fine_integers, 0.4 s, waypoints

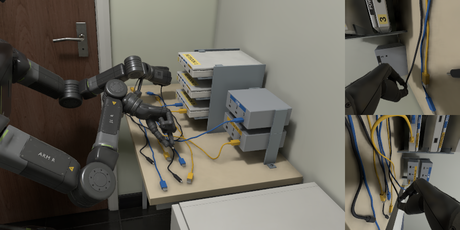R 567 -113 64, 23 -76 -61, 97 22 10, 0, tips 14 37 126, 16 57 127, 7 44 67, -10 42 60, -22 41 54. L 674 369 58, 27 78 -56, -94 33 0, 0, tips 13 -34 125, 17 -54 126, 6 -44 67, -10 -42 60, -21 -40 54. Base. Camera 330 -893 576, 27 85 -46, 96 -28 4
56725,-11256,6444,14791,17661,-6132,0,1368,3676,12567,1576,5651,12686,656,4373,6742,-985,4157,5962,-2155,4055,5396,67418,36855,5762,-13083,18386,6921,26,1337,-3354,12524,1657,-5373,12612,630,-4386,6702,-981,-4157,6006,-2142,-4016,5419,0,0,0

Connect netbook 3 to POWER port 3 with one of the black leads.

51665,-3549,8444,10979,19842,-4281,0,1549,5095,12158,1778,4233,12283,658,4535,6270,-982,4329,5619,-2177,4178,5104,67824,34656,6762,-9027,20091,6520,0,1437,-4454,12224,1723,-4917,12407,630,-4386,6802,-1035,-4148,5917,-2096,-4047,5418,1,10,2
